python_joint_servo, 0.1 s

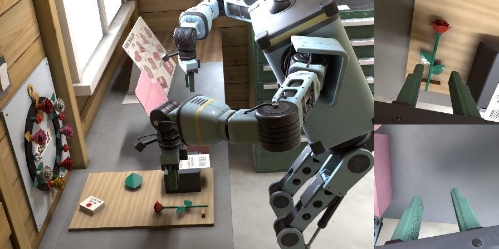R joints 120 51 -102 120 89 -82 50, 427 -217 122, 0 0 -100, 33 -94 0, 40. L joints 123 74 -104 109 90 -83 33, 447 418 123, 1 -1 -100, -1 -100 1, 36. Torso joints 424. Base. Camera 297 1536 920, 8 -87 -48, -100 -4 -8
right.servo_j([2.099, 0.888, -1.777, 2.101, 1.559, -1.424, 0.874])
right.gripper.move(0.040)
left.servo_j([2.143, 1.299, -1.817, 1.897, 1.571, -1.443, 0.579])
left.gripper.move(0.036)
torso.move(0.424)
base.move(0.000, 0.000, 0.000)

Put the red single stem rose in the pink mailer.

right.servo_j([2.098, 0.886, -1.777, 2.099, 1.559, -1.424, 0.873])
left.servo_j([2.113, 1.284, -1.824, 1.870, 1.558, -1.412, 0.604])
